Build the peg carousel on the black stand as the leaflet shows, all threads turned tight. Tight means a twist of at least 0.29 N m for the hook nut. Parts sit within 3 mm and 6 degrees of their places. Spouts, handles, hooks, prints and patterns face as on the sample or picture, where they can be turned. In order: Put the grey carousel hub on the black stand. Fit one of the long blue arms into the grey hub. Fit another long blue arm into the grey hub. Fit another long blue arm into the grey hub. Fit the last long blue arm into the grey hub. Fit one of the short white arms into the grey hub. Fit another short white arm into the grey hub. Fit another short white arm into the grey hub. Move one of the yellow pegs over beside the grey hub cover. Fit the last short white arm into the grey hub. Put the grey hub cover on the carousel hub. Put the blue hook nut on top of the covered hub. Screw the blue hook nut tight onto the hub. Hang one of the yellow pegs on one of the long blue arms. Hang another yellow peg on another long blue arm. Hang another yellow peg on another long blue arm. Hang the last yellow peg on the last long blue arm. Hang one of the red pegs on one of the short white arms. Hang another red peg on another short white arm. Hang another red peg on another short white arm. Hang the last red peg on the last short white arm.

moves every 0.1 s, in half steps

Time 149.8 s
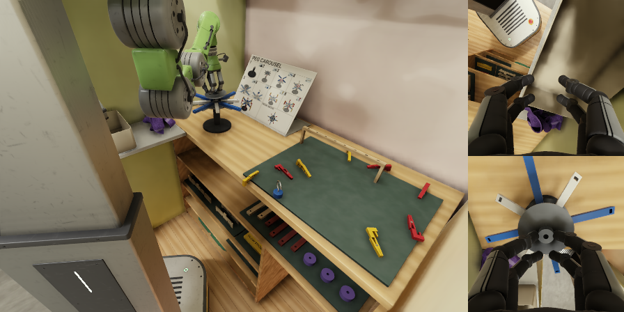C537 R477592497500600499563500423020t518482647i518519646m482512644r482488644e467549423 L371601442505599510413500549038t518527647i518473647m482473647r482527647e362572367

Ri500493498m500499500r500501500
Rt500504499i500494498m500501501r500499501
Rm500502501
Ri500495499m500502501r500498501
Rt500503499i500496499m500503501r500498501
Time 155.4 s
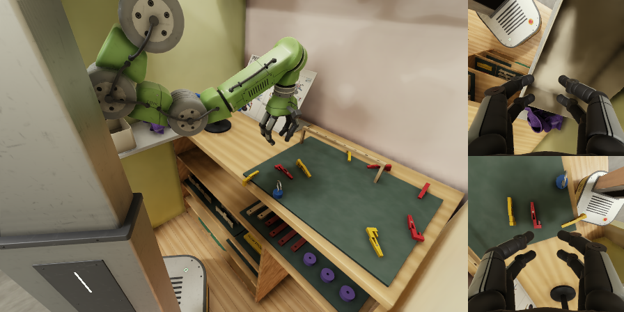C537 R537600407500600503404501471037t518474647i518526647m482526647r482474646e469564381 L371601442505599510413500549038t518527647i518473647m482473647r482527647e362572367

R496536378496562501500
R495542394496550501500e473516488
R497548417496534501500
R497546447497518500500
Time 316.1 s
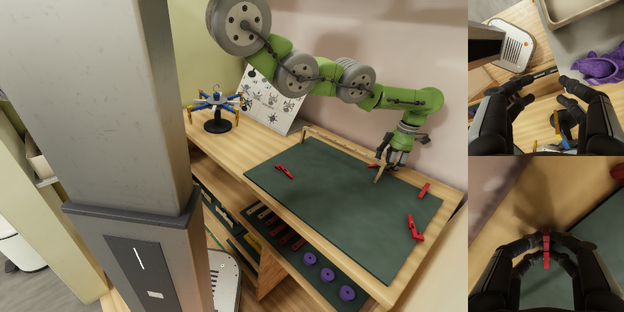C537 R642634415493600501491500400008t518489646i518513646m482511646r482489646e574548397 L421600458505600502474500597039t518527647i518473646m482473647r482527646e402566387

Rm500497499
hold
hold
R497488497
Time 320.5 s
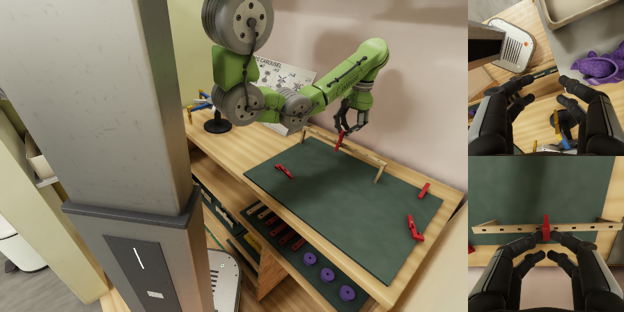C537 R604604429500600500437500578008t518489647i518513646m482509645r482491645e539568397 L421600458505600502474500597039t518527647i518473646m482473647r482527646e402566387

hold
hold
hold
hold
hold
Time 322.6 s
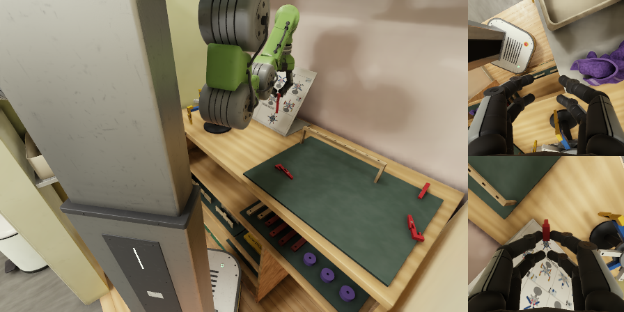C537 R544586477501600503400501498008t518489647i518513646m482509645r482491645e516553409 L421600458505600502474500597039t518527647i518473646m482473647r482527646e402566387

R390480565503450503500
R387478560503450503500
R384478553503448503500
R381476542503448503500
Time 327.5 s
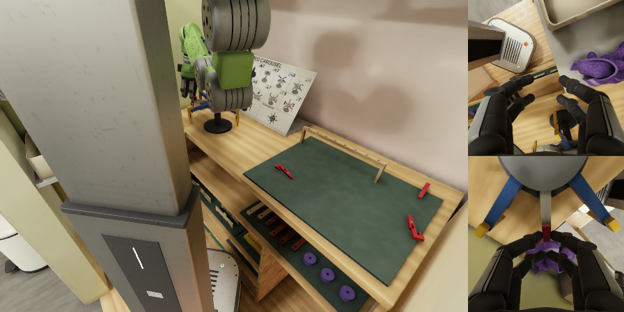C537 R450601503486599500488499401008t518489647i518513647m482509645r482491645e484554431 L421600458506600502474500597039t518527647i518473646m482473647r482527646e402566387

hold
R501502498t500502499i500498499
R501504498t501500500i500499500
Rt500499500i500501500m500501500r500499500
Rt500498500i500502500m500502500r500498500
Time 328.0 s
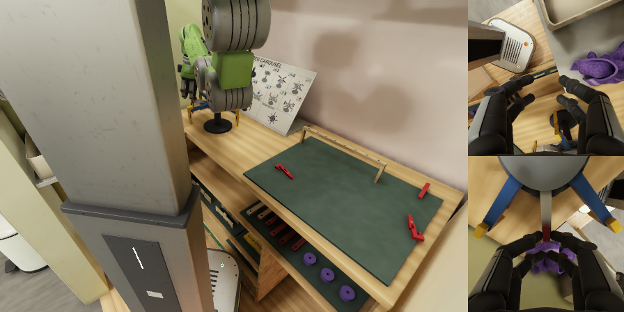C537 R450602503486599500488499401009t519488647i518514647m482509645r482491645e483555431 L421600458505600502474500597039t518527647i518473646m482473647r482527646e402566387

Rt500497500i500503500m500503500r500497500
R503494497t500497500i500503500m500504500r500496500
R505478497t500491500i500508500m500510501r500490501
R514462496t500487500i500513500m500515501r500485501
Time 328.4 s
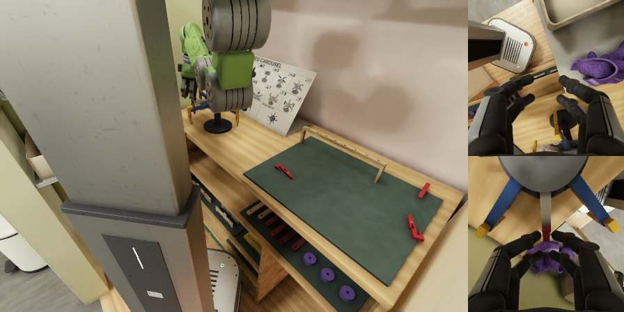C537 R450600503486599500488499401017t518484647i518518647m482513645r482487645e484554431 L421600458505600501474500597039t518527647i518473646m482473647r482527646e402566387

R536452494499502502500t500483500i500517500m500519501r500481501
R563450489499506502500t500482500i500518500m500521501r500479501
R594460483500516500500t500482500i500519500m500521501r500479501
R619476478500528497500t500482500i500519500m500520500r500480500
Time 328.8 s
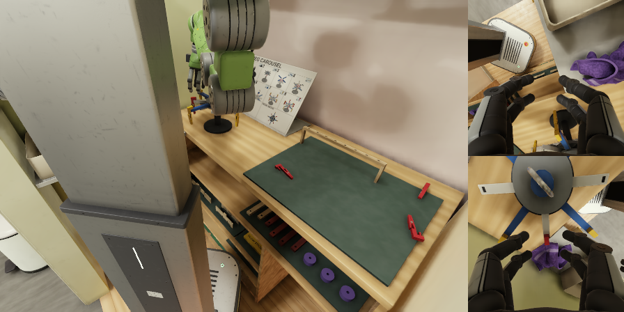C537 R463590501486599501482499402058t518463647i518537647m482536647r482464647e490551428 L421600458506600501474500597039t518527647i518473646m482473647r482527646e402566387

R630488474498542496500t500483500i500518500m500518500r500482500
R631494470497552497500i500511499
R629500466497556497500
R628502463498558496500
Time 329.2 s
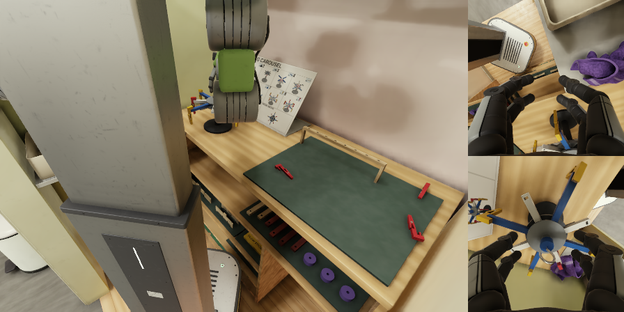C537 R491589495488599505448498414091t518447647i518553647m482553647r482447647e501553419 L421600458506600501474500597039t518527647i518473646m482473647r482527646e402566387

R627502462498558496500
R627504459497556497500
R628504457497556497500
R626504456497558497500
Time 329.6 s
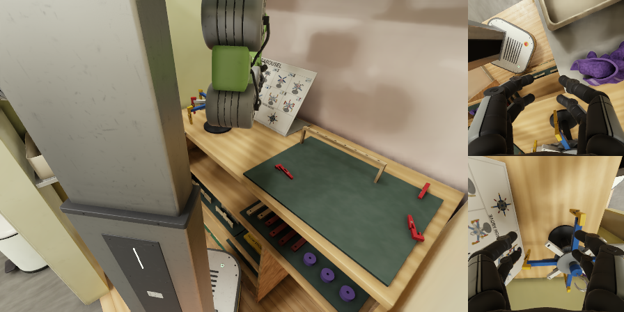C537 R519589487492599509417498444092t518446647i518554646m482553647r482446647e509556412 L421600458506600502474500597039t518527647i518473646m482473647r482527646e402566387

R625504455497558497500
R623506451497558497500e531500481
R621506447497558497500
R618504441497556497500
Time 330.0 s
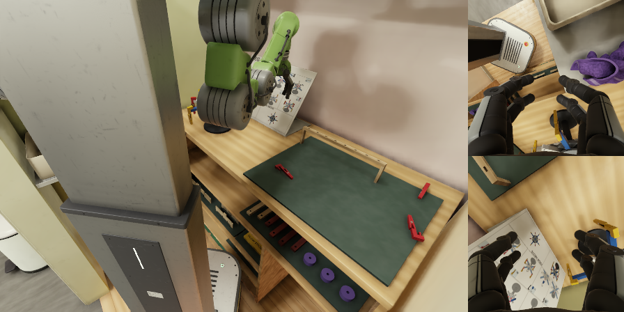C537 R546590476496599509401498484092t518446647i518554646m482553647r482446647e516557407 L421600458505600501474500597039t518527647i518473646m482473647r482527646e402566387

R615504432497556497500
R609504424497558497500
R602504416496558499500
R596504411496558499500
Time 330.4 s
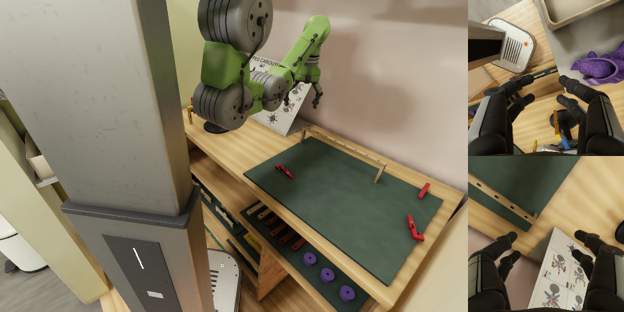C537 R571592460500600508404498527092t518446647i518554646m482553647r482446647e523558403 L421600458505600502474500597039t518527647i518473646m482473647r482527646e402566387

R588504404496556499500
R584504398496556499500
R574504390497558500500
R565502385497558500500
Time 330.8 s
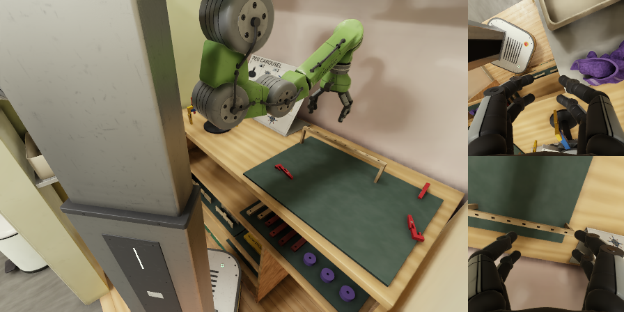C537 R589593438502600505424498565092t518446647i518554646m482553647r482446647e528559396 L421600458505600501474500597039t518527647i518473646m482473647r482527646e402566387

R556502381497556500500
R550504378497556500500
R547504376497556500500
R546502375497556500500e518494468
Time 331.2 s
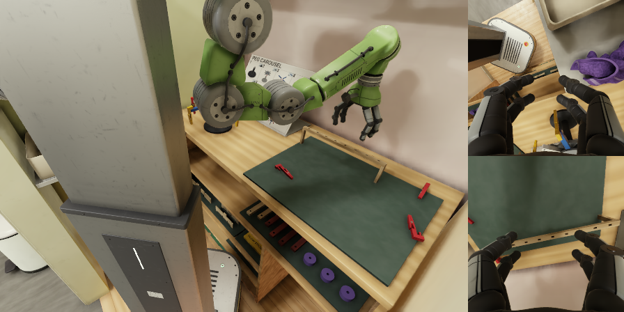C537 R601594412503600503458498591092t518446647i518554646m482553647r482446647e532560389 L421600458505600502474500597039t518527647i518473646m482473647r482527646e402566387

R544504376497556500500e521490468
R542506376496556502500
R543506375496556502500
R543506375499556502500
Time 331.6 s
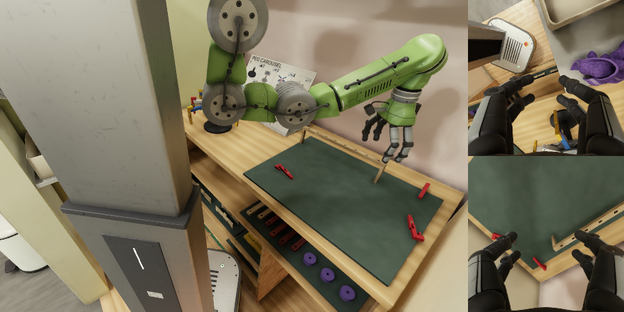C537 R611595385501600501500499600092t518446647i518554646m482553647r482446647e538559381 L421600458505600502474500597039t518527647i518473646m482473647r482527646e402566387

R542512376499554502500
R539518380497552500500
R535524394498540499500
R527532416498526499500
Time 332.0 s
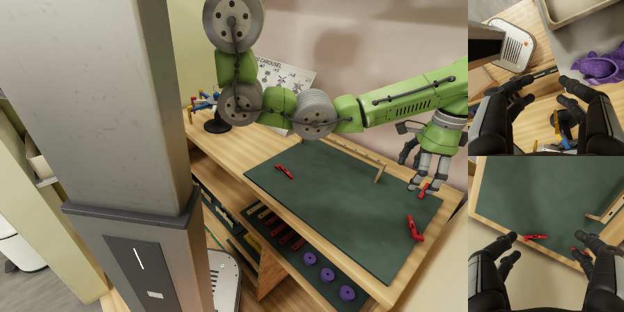C537 R620599359500600501536499593092t518446647i518554646m482553647r482446647e548561371 L421600457505600502474500597039t518527647i518473646m482473647r482527646e402566387

R519534446498514499500
R510532472
R503526490
R501518496
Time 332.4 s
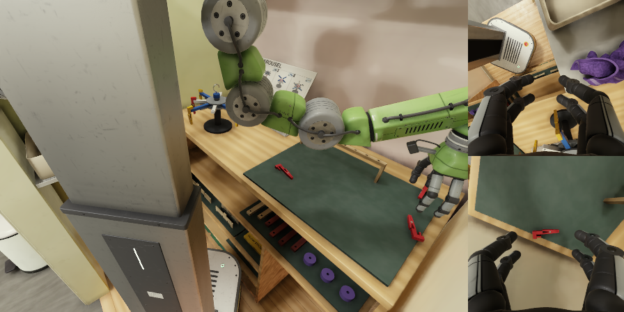C537 R623607351500600500542500591092t518446647i518554646m482553647r482446647e551564368 L421600457505600502474500597039t518527647i518473646m482473647r482527646e402566387

hold
R497502500
Re493460502
hold
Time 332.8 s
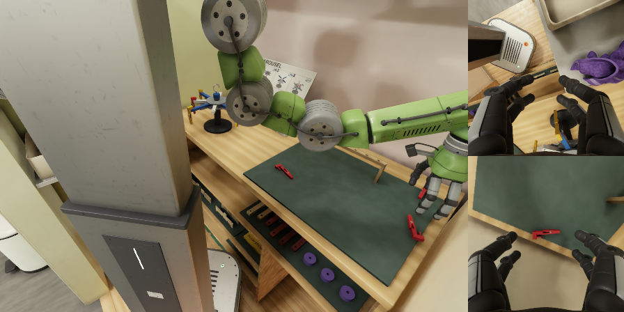C537 R623608350500600500542500591092t518446647i518554646m482553647r482446647e550565368 L421600457505600502474500597039t518527647i518473646m482473647r482527646e402566387

hold
hold
hold
R496498502
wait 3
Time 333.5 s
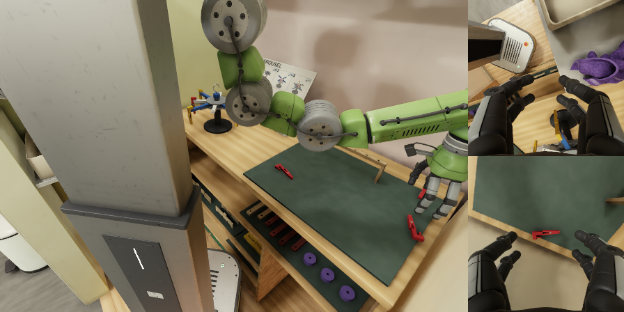C537 R623608351500600500542500591092t518446647i518554646m482553647r482446647e550565368 L421600457505600502474500597039t518527647i518473646m482473647r482527646e402566387

R494516501
R493538502
R494554501
R498560499
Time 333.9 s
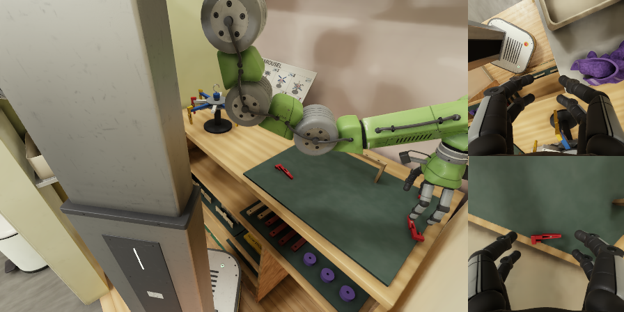C537 R622615351500600500542500591092t518446647i518554646m482553647r482446647e549569368 L421600457505600502474500597039t518527647i518473646m482473647r482527646e402566387

R500564500
R499562502
R497554500
R497542500
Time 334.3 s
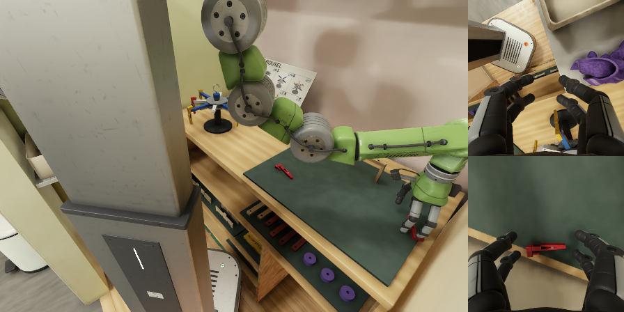C537 R622629351500600500542500591092t518446647i518554646m482553647r482446647e548574368 L421600457505600502474500597039t518527647i518473646m482473647r482527646e402566387

R497530500
R497520500500498500500
hold
hold
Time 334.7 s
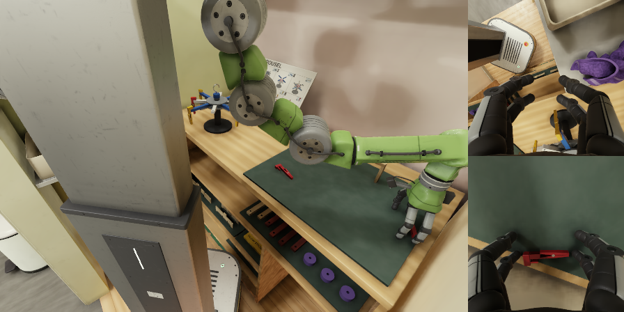C537 R622634351500600500541500591092t518446647i518554646m482553647r482446647e547576368 L421600457505600502474500597039t518527647i518473646m482473647r482527646e402566387

hold
Rt500507500i500494501m500496500r500504500
hold
Ri500495500
Rt500501500i500496500m500496500r500504500
Rm500496500r500504500
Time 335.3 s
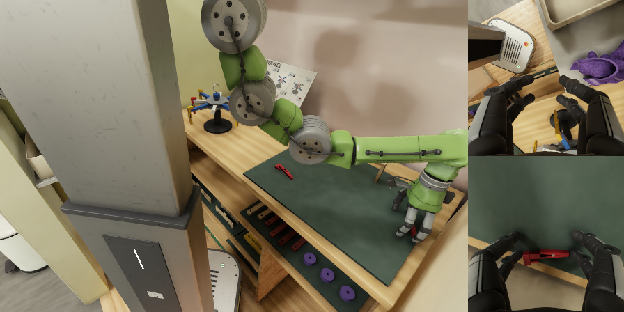C537 R622634351500600500541500591079t518452647i518548647m482549647r482451647e547576369 L421600457505600502474500597039t518527647i518473646m482473647r482527646e402566387

Rt500500499
Rt500499500i500497500
Rt500502500i500493500m500494500r500506500
Rm500493500r500507500
Rt500504500i500493500m500492500r500509500
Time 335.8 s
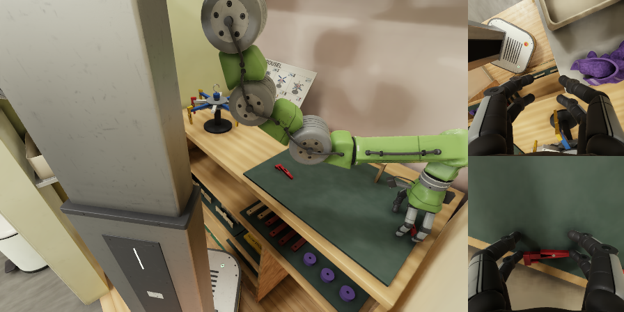C537 R622634351500600500541500591072t518454647i518542647m482548647r482452647e547576369 L421600457505600502474500597039t518527647i518473646m482473647r482527646e402566387

Rm500492500r500508500
Rt500499500i500506500m500499500r500501500
Ri500509500
Ri500510500m500498500r500502500
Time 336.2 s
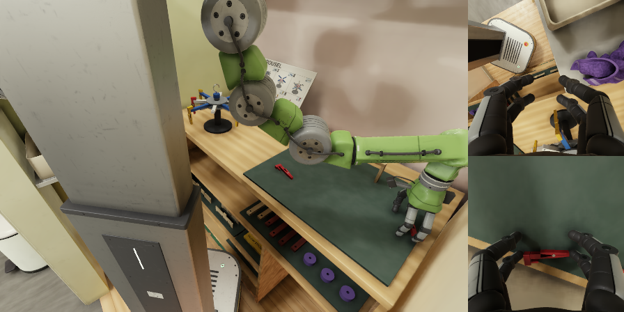C537 R622634351500600500541500591076t518454647i518545647m482548647r482452647e547576368 L421600457505600502474500597039t518527647i518473646m482473647r482527646e402566387

Ri500507499
R498496499i500501500
R498488499i500498500m500497500
R497478503500502500500m500496499r500504499
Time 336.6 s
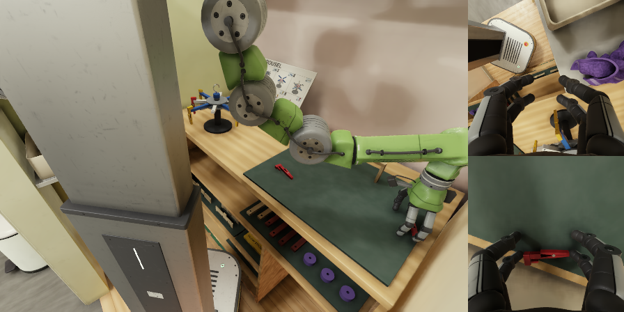C537 R622632351500600500541500591079t518453647i518548647m482548647r482452647e547575368 L421600457505600502474500597039t518527647i518473646m482473647r482527646e402566387

R495472506
R493476512500510500500
R491484521500524500500m500496500r500504500
R488494534500542500500
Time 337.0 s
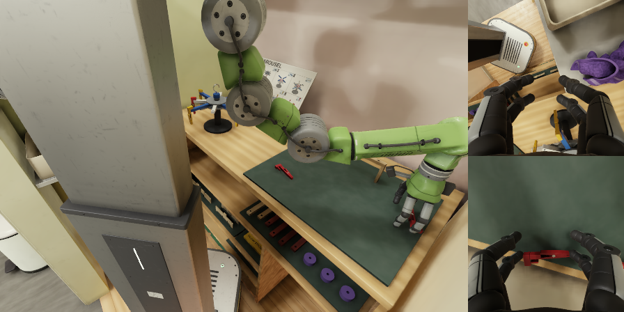C537 R621628355500600500553500585078t518453647i518547647m482548646r482452646e546575370 L421600457505600502474500597039t518527647i518473646m482473647r482527646e402566387

R484502541500560500500m500495501r500505501
R484506541500572500500
R484510536500574500500
R487510528500564500500
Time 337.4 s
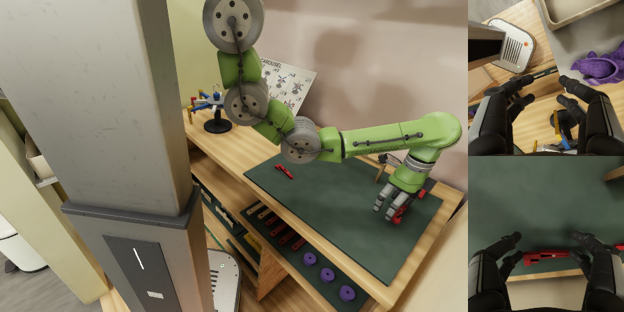C537 R618630363500600499588500547078t518453647i518547647m482548647r482452647e543579373 L421600457505600502474500597039t518527647i518473646m482473647r482527646e402566387

R489510522502548501500m500494500r500506500
R495510516503530500500
R494510511501514498500
R496508505
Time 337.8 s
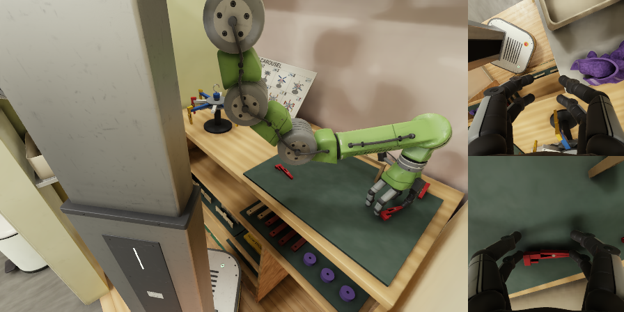C537 R617632366500600500596500529078t518453647i518547647m482548647r482452647e541581375 L421600457505600502474500597039t518527647i518473646m482473647r482527646e402566387

R497508503m500493500r500507500
R497506503
hold
hold
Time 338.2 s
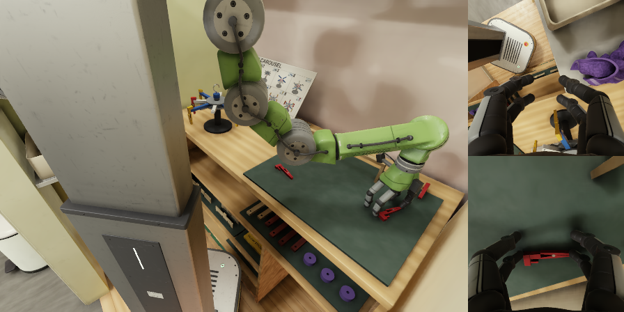C537 R616634367500600500596500529078t518453647i518547647m482548647r482452647e541582375 L421600457505600502474500597039t518527647i518473646m482473647r482527646e402566387

hold
Rt500493500i500506500m500500501r500501500
R498500499i500507500m500502500r500498500
Rm500503500r500497500
R498498499m500503500r500496500
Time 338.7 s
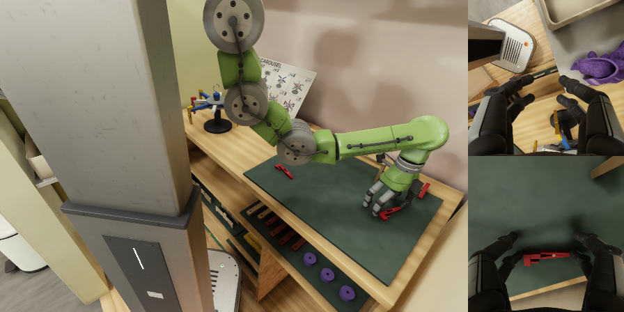C537 R617634367500600500596500529090t518447647i518553647m482550647r482451647e541582375 L421600457505600502474500597039t518527647i518473646m482473647r482527646e402566387

R498486499m500503500r500496500
R497474500m500503500r500496500
R497472500m500503500r500497500
R497474500
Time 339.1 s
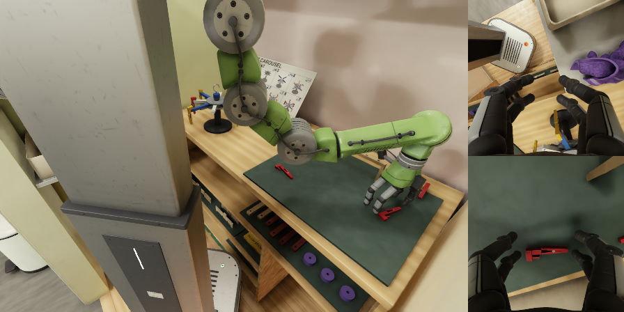C537 R616630367500600500596500529091t518446647i518554647m482553647r482447647e541581375 L421600457505600502474500597039t518527647i518473646m482473647r482527646e402566387

hold
R498494499
hold
hold
R497498497t500504500i500498500m500498500r500502500
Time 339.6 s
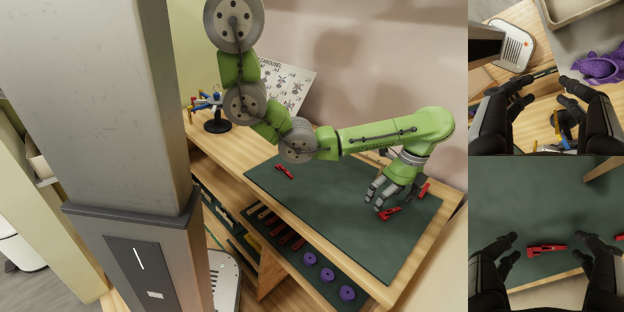C537 R616628367500600500596500529091t518446647i518554647m482554647r482446647e541580375 L421600457505600502474500597039t518527647i518473646m482473647r482527646e402566387

R495496496500496500500t500509500i500492500m500493500r500508500
R494494498500480500500t500512500i500489500m500489500r500512500
R493496496500464500500i500489500m500489500r500512500
R494496495500442500500t500505500i500489500m500489500r500512500
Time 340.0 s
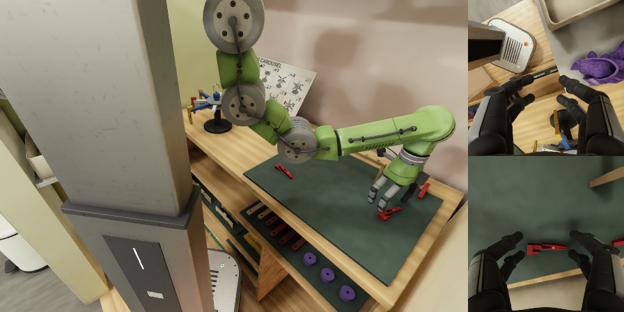C537 R616627366500600500591500543071t518457647i518544647m482545647r482456647e540580375 L421600457505600502474500597039t518527647i518473646m482473647r482527646e402566387

R492496494500424500500t500503500i500488500m500489500r500512500
R491494492500414500500t500503500i500488500m500488500r500512500
R491494492500412500500t500507500i500488500m500488500r500512500
R491494492500410500500t500512500i500495500m500493500r500505500
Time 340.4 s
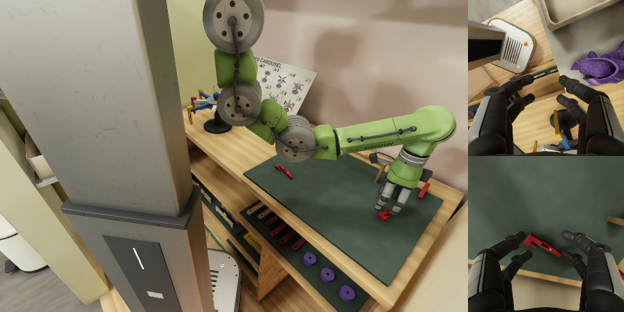C537 R614627365500600500549500587054t518462647i518531647m482532647r482469647e539578374 L421600457505600502474500597039t518527647i518473646m482473647r482527646e402566387

R489494491500410500500t500512500i500494500m500494500r500505500
R489494488499410502500t500502499i500495499m500495499r500505499
R487494487499410502500t500503499i500489498m500489498r500510498
R487494487500410500500i500499500m500498500r500501500
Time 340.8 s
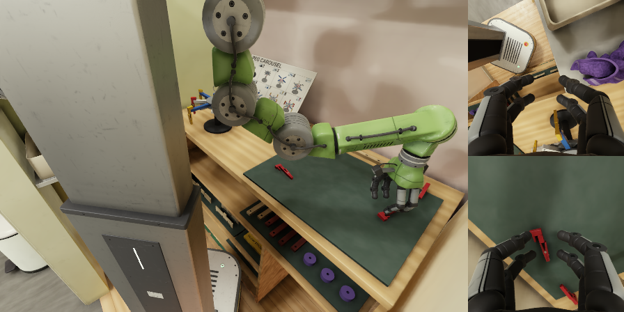C537 R612625362499600500483500598038t518470646i518524646m482525646r482476646e538576374 L421600457505600502474500597039t518527647i518473646m482473647r482527646e402566387

R486496489500410500500t500507499i500496499m500495499r500504499
R488496490500410500500t500501501i500503501m500503501r500496501
R488496490500410500500t500500501i500501500m500501500r500499500
R489496491500410500500t500500501i500503501m500503501r500497501
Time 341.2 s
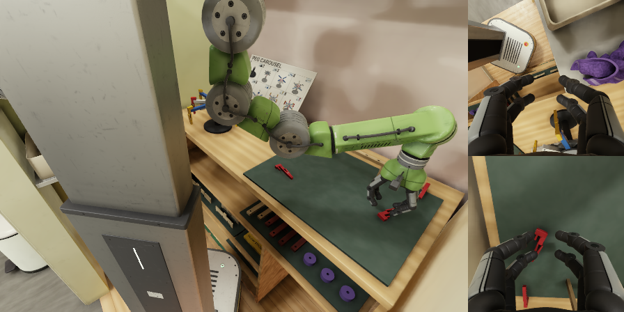C537 R610625360500600500424500565034t518473647i518523646m482523646r482477646e535574373 L421600457505600502474500597039t518527647i518473646m482473647r482527646e402566387

R491496492500410500500m500502500
R491498492500410500500
R491498492500410500500
R491498492500410500500
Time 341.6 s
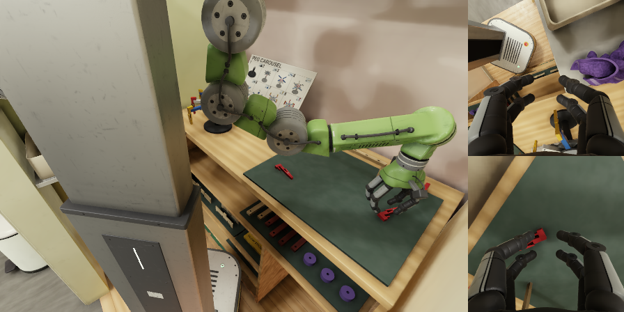C537 R608625358499600500400499503034t518475647i518525647m482525647r482475647e533572373 L421600457505600502474500597039t518527647i518473646m482473647r482527646e402566387

R492498494501410498500
R494500495500410500500
R494498495500410500500
R493500496500410500500
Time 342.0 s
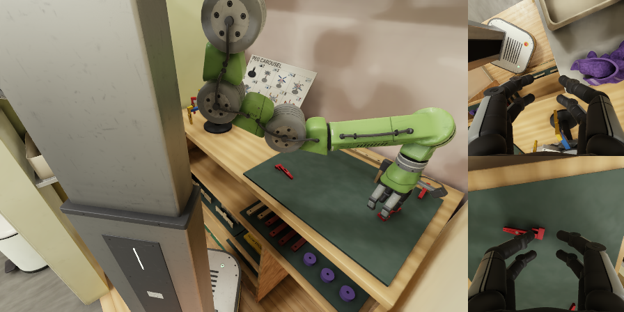C537 R607625357500600500421500439034t518475647i518525647m482525646r482475647e532570373 L421600457505600502474500597039t518527647i518473646m482473647r482527646e402566387

R494502495500410500500
R495500496500410500500
R495500496501412498500
R495502496501414498500
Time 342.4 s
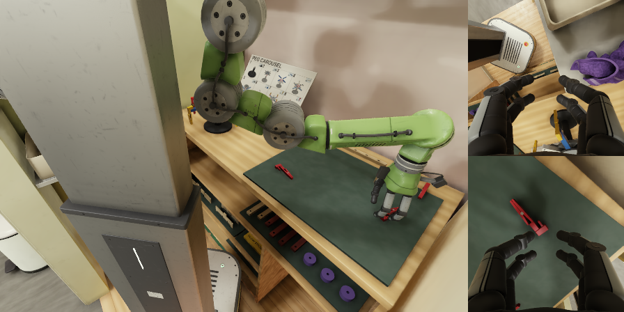C537 R606625356500600500477500403034t518475647i518525647m482525646r482475647e531567373 L421600457505600502474500597039t518527647i518473646m482473647r482527646e402566387

R497502497500420500500
R497500500500436500500
R497502500500456500500
R497502497500478500500
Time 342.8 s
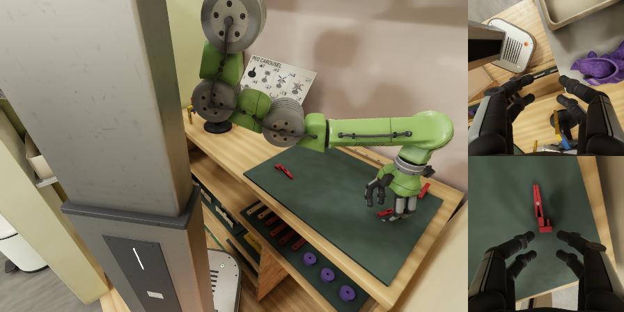C537 R606626356500600500526500403034t518475647i518525647m482525646r482475647e531566373 L421600457505600502474500597039t518527647i518473646m482473647r482527646e402566387

hold
R498500499
R497500500500500500500
R497500500
